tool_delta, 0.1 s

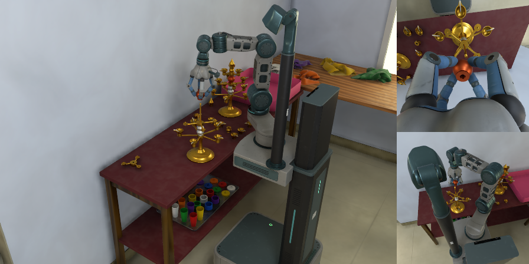R 6 908 1911, -7 100 2, -100 -7 -6, 36, tips 0 -28 156, 28 0 157, 0 27 156, -27 0 157. Base. Camera 1273, 0 51 86, 100 0 0

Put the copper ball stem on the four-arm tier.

R515497504502501499485t500524488i463502477m500464477r537502477
